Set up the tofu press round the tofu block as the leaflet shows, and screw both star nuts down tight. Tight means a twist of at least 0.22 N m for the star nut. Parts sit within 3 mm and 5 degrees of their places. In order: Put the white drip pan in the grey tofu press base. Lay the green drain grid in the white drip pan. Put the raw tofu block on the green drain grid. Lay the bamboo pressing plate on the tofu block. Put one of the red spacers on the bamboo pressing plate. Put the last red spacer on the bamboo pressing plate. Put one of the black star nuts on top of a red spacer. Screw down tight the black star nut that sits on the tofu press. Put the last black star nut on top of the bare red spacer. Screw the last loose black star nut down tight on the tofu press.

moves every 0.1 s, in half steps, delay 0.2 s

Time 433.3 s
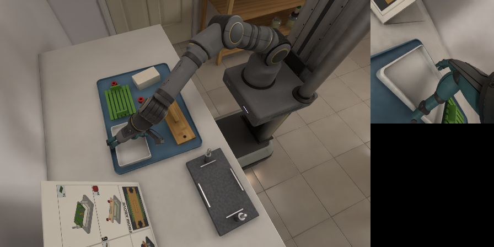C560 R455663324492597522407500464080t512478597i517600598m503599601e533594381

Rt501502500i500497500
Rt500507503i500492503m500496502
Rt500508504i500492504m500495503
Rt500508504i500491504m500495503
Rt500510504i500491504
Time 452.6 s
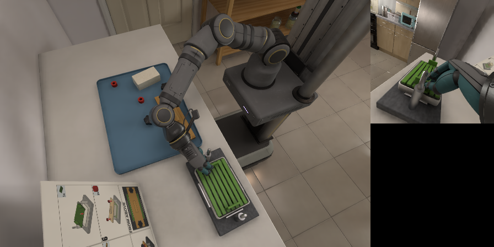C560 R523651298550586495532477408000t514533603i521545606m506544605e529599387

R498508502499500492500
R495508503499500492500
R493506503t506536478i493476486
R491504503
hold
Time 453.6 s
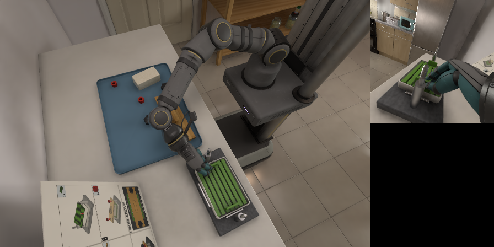C560 R522653298555584495530475408002t513531604i520546606m505546605e527602387

Rt500498499i500502499m500502499
Rt500496499i500506499m500505499
Rt500496500
R498496502t500498501i500503500
R496480501t500500501m500501501
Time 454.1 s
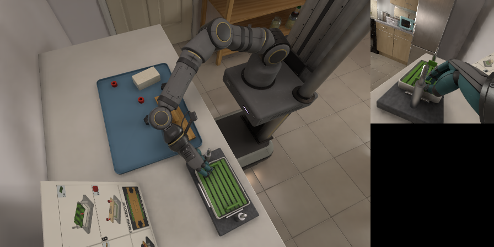C560 R522653298555584495530474408012t513527604i520552605m506551605e527602387

R489462504502502502500t500496501i500504500m500505501
R461458514505514507500t500491500i500510500m500510500
R431466527510530514500t500485500i500515500m500515500
R411478536515554521500t500482500i500517500m500517500
R408486541518574527500t500481500i500518500m500518500
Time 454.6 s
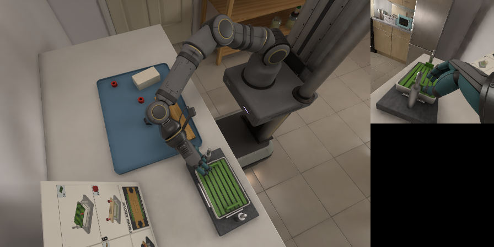C560 R514647300549587492520479404034t513516605i520563605m506563605e528598389

R414490542518586527500t500481500i500518500m500518500
R420492543520590526500m500513500
R426496544522590524500
R431498545525590520500
R435498550525590518500
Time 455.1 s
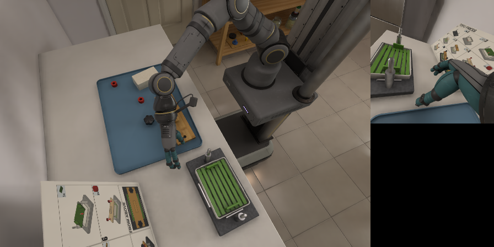C560 R496645308525595483466492406076t513495605i520584605m506583605e540579397

R438496552526592515500
R442494557526592513500
R443494559527592509500
R446494566527592507500
R449496573529592507500
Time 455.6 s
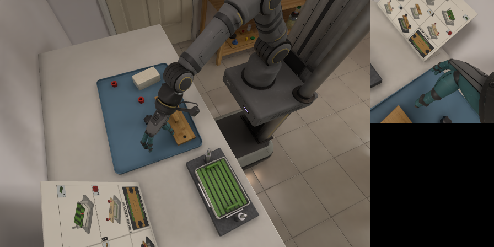C560 R482646320507599492414502450077t513494605i520584605m506584605e557570386

R456498582532592505500
R460500591530594501500
R467502600531594499500
R471502611531594499500
R475504624533592497500
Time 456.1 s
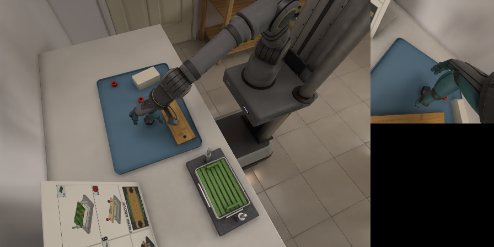C560 R472645339506599509402504519077t513494605i520584605m506584605e559575374

R477504636533588497500
R479504647533578497500
R478504653531566499500
R473504646528548501500
R468504630526532502500
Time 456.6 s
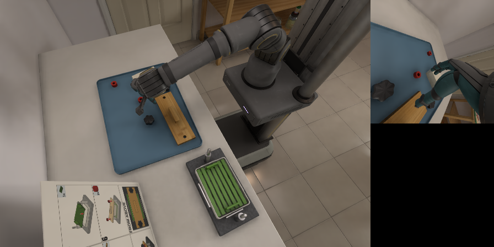C560 R467646370518595524432494573077t513494605i520584605m506584605e550584369

R466502602520516503500
R470500572515508505500
R481500539
hold
hold
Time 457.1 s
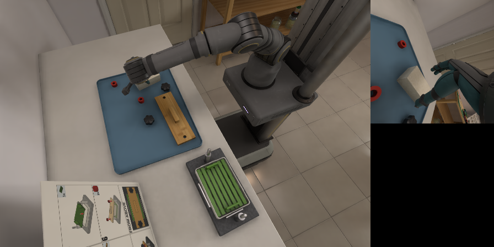C560 R461646391520592535445481581077t513494605i520584605m506584605e543589371

hold
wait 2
R503518509
R505540517
R510558526500502500500
R512562526
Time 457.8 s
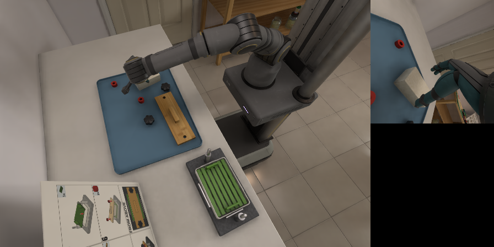C560 R461649393520592535445481581077t513494605i520584605m506584605e543589371

R510550522
R508534515t500503500i500497500m500498500
R503520509t500505500i500495500m500495500
R501512506
Rt500504500i500496500m500495500
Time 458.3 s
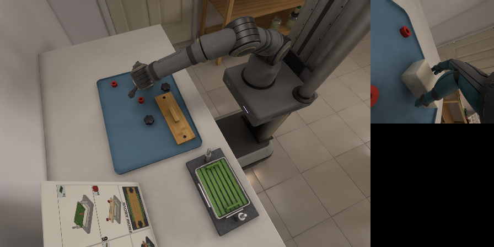C560 R463659397520592535445481581072t513497605i520581606m506582605e542591370

Rt500504500i500496500m500495500
Rt500504500i500496500m500495500
Rt500504500i500496500m500495500
Rt500504500i500496500m500495500
Rt500504500i500496500m500498500
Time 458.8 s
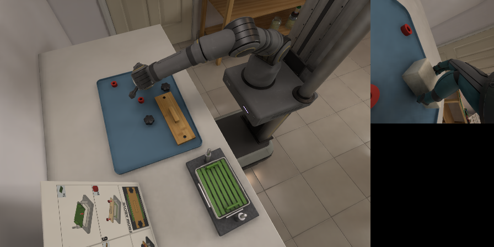C560 R463660397520592535445481581057t513503605i520572605m506574606e542591370

Rt500499500i500495500m500501500
Rt500502500i500499500m500499500
Rt500506500i500498500m500496499
R500496500t500512500i499496500m500494499
R500480498
R505458493t500512500i499494500m500494500
R517440472500494500500
R533430449500488500500
R550430421500480500500
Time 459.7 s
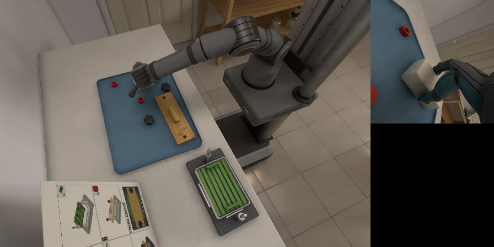C560 R464656396520592535445481581055t513505605i520572605m506573605e544588370

R561434403500472500500
R569442390500464500500
R572450386500458500500
R574454385500454500500
R574458387500452498500
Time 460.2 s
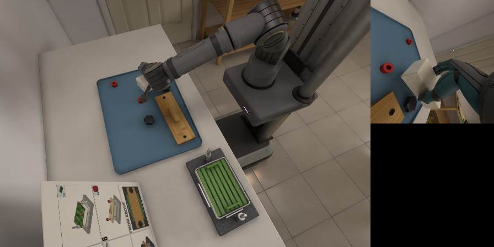C560 R477641374510592538428481566055t513505605i520572605m506573606e561576370

R574462385500452498500
R572464384500452498500
R573466382500452500500
R575468383500452500500
R575470383500450500500
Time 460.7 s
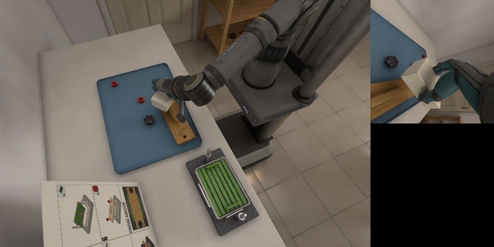C560 R493633349496592540408481535054t513505605i520572605m506573606e574569375

R574472385500452498500
R574476385500452498500
R574478385498454500500
R575480383498454500500
R575482383498456500500
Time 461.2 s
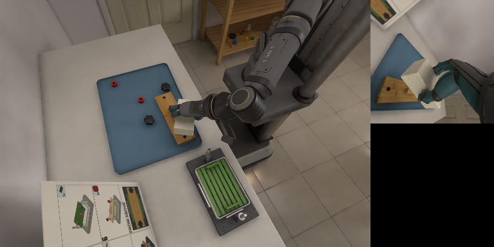C560 R508627325483591537402481503054t513505605i520572605m506573606e580568375

R575488383500458500500
R574494385500462500500
R569502392500468500500
R559508404498472500500
R545512426498478500500
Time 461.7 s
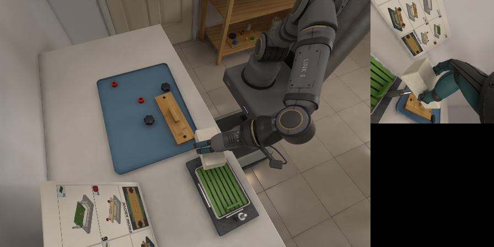C560 R526625296471591529407481469054t513505605i520572605m506573606e583572367

R533512449498486500500
R517508472500492500500
R508504489
hold
hold
